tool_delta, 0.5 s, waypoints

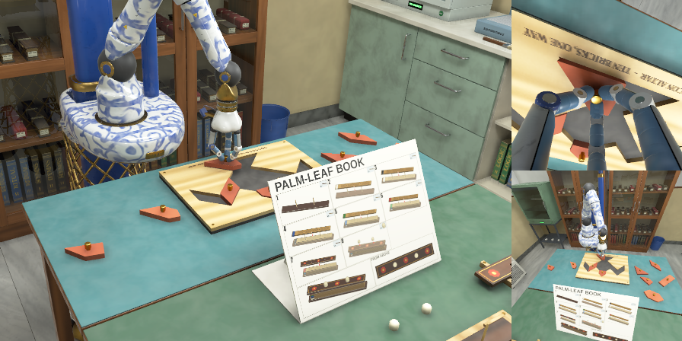R -53 799 1474, 0 100 -7, 92 3 38, 8, tips 0 -12 146, 10 6 146, -11 6 146. Base. Camera 849, 2 50 87, 100 -4 0

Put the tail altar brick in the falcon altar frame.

R499499508496506500498t500518490i477487484m523487484 B500500501
